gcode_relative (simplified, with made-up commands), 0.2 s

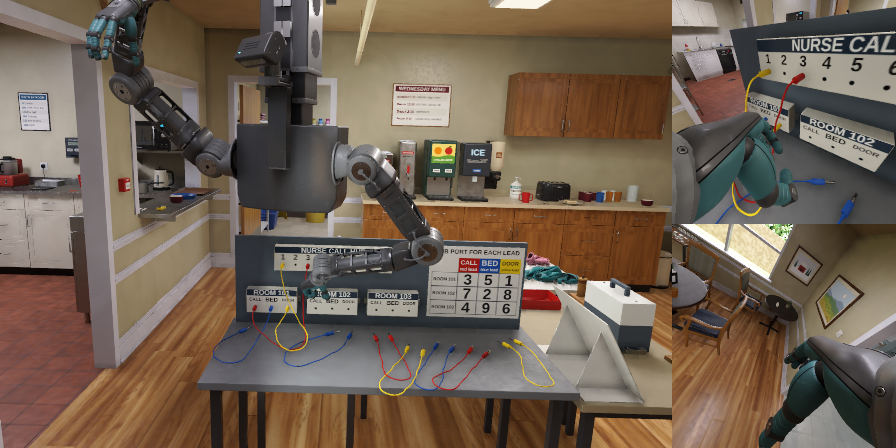R 470 -252 955, 0 0 -100, 100 0 0, 96, tips 15 -12 123, 21 106 124, 4 106 125, -13 107 122. L -173 56 186, -45 20 -87, 42 91 0, 15, tips 17 -26 106, 17 -68 108, 6 -43 74, -10 -40 66. Base. Camera 1507 545 812, -95 -25 -19, -26 97 3

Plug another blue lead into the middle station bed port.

T2 G91 G1 X-13.7 Y17.7 Z-25.3 A0.0 B0.0 C-8.0 S14.5
